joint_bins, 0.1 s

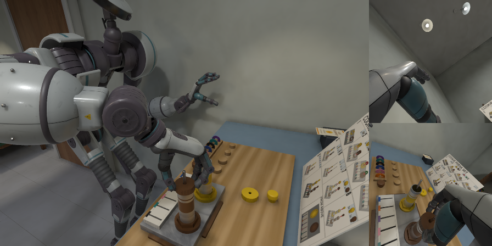R joints 142 75 -122 116 97 -43 -8, 646 -317 185, -1 0 -100, 70 71 -1, 44, tips 21 23 153, 34 87 155, 9 87 154. L joints -9 13 17 141 12 21 5, 477 313 248, 100 -1 -2, -2 9 -100, 119, tips 21 14 152, 30 -130 154, 6 -130 154. Torso joints 422. Base. Camera 876 -690 543, -47 79 -40, 87 49 -5

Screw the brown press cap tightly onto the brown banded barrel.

128 129 128 134 104 124 165 63 128 128 128 128 128 128 128 128 128 128 128 128 128 128 128 128 255 128 128 128 128 128 128 128 128 128 128 128 128 128
